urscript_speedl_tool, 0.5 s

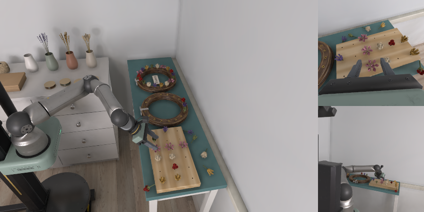R 1 826 657, 71 70 -4, -6 0 -100, 56. Base. Camera 928, 2 67 74, 100 -2 0

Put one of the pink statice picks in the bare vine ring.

speedl(in_tool([-0.025, 0.001, 0.023, 0.00, 0.00, 0.00]), a=5)
rq_move(126)
set_base([0.000, 0.000, 0.000])
